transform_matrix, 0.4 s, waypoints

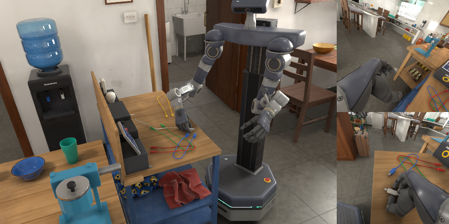R 432 -91 -2, -28 33 -90, 76 65 0, 12, tips 17 28 106, 18 66 108, 6 44 74, -10 41 65, -21 40 60. L 453 271 149, 58 -58 -57, -71 -70 0, 60, tips 15 -9 125, 21 -84 126, 4 -85 125, -12 -85 122, -28 -87 109. Base. Camera 1393 815 815, -58 -67 -46, -73 68 -6
right matrix: -0.583 0.761 -0.283 0.432 0.685 0.649 0.332 -0.091 0.436 0.000 -0.900 -0.002; gripper: 0.012; thumb: 0.017 0.028 0.106; index: 0.018 0.066 0.108; middle: 0.006 0.044 0.074; ring: -0.010 0.041 0.065; little: -0.021 0.040 0.060
left matrix: 0.406 -0.710 0.576 0.453 -0.406 -0.705 -0.582 0.271 0.819 0.002 -0.574 0.149; gripper: 0.060; thumb: 0.015 -0.009 0.125; index: 0.021 -0.084 0.126; middle: 0.004 -0.085 0.125; ring: -0.012 -0.085 0.122; little: -0.028 -0.087 0.109
base: 0.000 0.000 0.000

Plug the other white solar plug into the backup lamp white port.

right matrix: -0.583 0.761 -0.284 0.432 0.685 0.648 0.331 -0.091 0.436 -0.002 -0.900 -0.006; thumb: 0.017 0.027 0.107; index: 0.017 0.066 0.108
left matrix: 0.407 -0.710 0.575 0.453 -0.406 -0.705 -0.582 0.271 0.818 0.003 -0.575 0.149; index: 0.021 -0.085 0.126; middle: 0.004 -0.084 0.125; ring: -0.012 -0.086 0.122; little: -0.027 -0.086 0.109
base: 0.000 0.000 0.001
